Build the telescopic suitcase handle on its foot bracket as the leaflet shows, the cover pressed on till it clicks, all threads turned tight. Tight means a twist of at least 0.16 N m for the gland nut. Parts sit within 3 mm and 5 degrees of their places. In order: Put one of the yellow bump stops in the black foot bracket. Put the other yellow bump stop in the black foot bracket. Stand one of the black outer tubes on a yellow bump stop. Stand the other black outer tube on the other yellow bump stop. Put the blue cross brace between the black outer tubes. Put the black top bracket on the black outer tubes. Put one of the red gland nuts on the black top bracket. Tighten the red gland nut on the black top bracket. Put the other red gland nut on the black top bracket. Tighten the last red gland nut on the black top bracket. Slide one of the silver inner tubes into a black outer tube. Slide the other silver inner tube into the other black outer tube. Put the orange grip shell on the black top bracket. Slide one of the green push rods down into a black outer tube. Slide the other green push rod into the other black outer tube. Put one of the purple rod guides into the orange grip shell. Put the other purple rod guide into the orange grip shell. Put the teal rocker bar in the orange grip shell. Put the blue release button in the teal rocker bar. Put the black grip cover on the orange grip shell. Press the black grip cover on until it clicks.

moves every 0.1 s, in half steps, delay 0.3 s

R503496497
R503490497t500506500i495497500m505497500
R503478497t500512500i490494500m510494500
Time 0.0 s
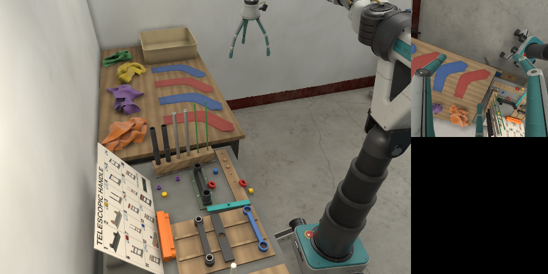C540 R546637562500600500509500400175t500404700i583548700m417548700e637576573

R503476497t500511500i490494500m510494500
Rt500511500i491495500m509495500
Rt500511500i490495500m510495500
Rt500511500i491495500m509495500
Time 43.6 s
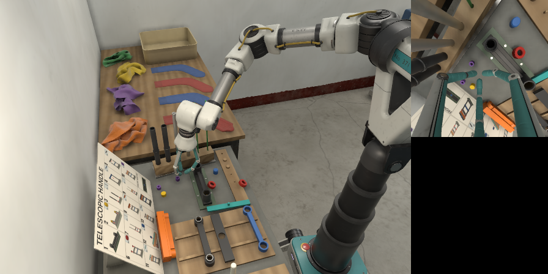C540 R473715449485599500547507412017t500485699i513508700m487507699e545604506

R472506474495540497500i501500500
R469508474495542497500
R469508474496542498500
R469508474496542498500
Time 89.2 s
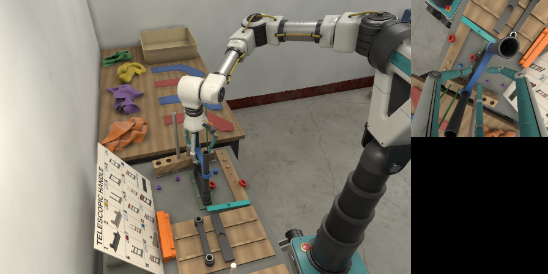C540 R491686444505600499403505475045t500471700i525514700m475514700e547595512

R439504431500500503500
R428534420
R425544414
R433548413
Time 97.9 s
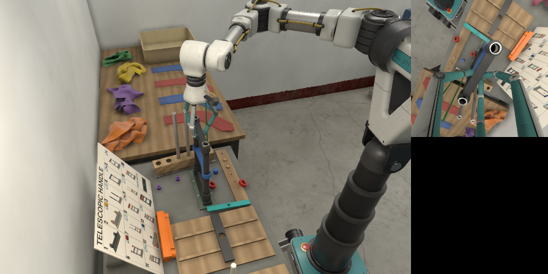C540 R491661444500600499403500475018t500480699i508509697m492510697e548584516

R503506497
R503506497
R503506497
R503506497
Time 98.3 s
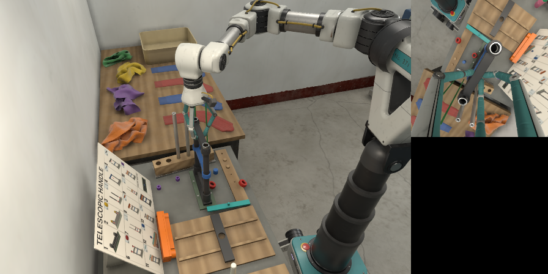C540 R491663444505600499403504474018t500480699i508509697m492510697e547585514

R503504497
hold
hold
hold
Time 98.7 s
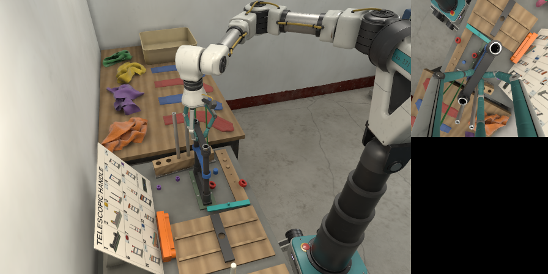C540 R491664444505600500403504474018t500480699i508509697m492510697e547586514

R503502497
R503506497
R503510497500502500500
R502508496t500510497i495493497m505493497
Rt500503499i498498499m502498499
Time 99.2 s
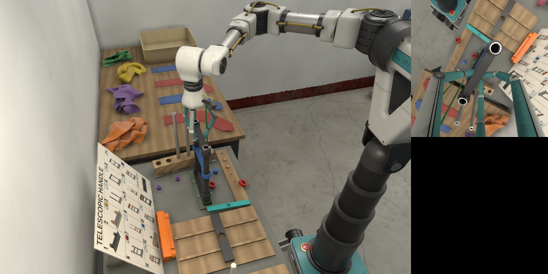C540 R491665444504600499403504474018t500480699i508509697m492510697e547586514

Rt500499500i501500500m499500500
R502498499t500499500i501501500m499501500
Rt500499500i502501500m498501500
Rt500498500i502501500m497501500
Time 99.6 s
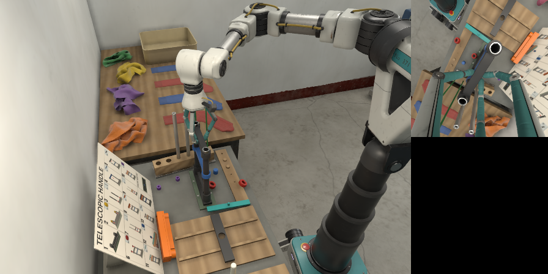C540 R491667443505600499403504475018t500479699i508510697m492510697e547587514

Rt500495500i507503501m493503501
Ri509502501m491502501
Rt500499500i509501502m492501502
Rt500502500i506500501m494500501
Rm497500501
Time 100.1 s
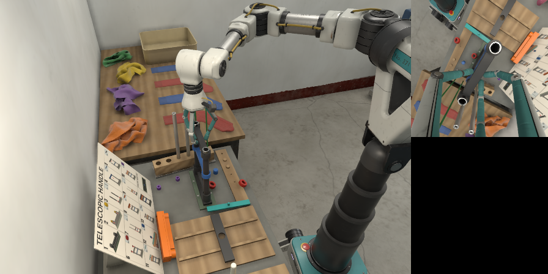C540 R491667443505600499403504475027t500475699i512512698m488512697e547587514

hold
Rm499500500
Ri501500500m499500500
hold
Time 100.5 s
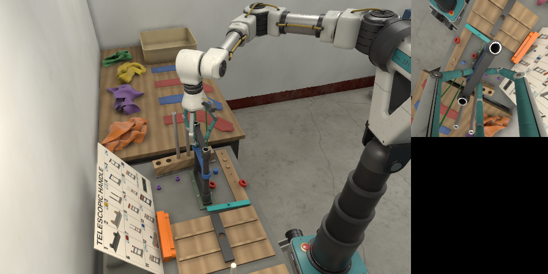C540 R491667443505600499403504475038t500475699i522513699m478513699e547587514

hold
R503478497
R506458498501500502500t500497500i503501500m497501500
R516440500503498503500t500496500i503502500m496502500
R534440501504492505500
R567472507506482511500m499501500
R596510510508474517500e539502551
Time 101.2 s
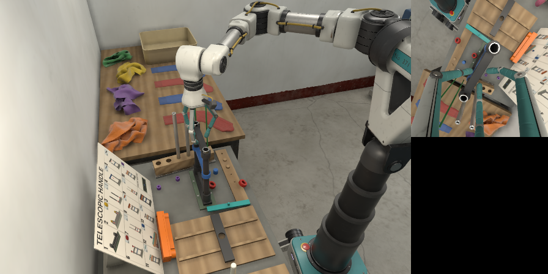C540 R491663443504600500403504475042t500473699i524514699m476514699e547586514

R604548511511468520500e543520553
R590568510510466522500e539528546
R562590504510466522500
R536608500508468522500
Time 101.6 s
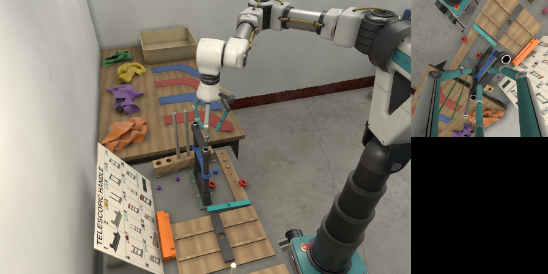C540 R503660445496600504407498464046t500471699i525515699m474515699e551584520

R514618499506468523500
R504626499504466525500
R502628499503466526500e528566509
R499630498502466524500
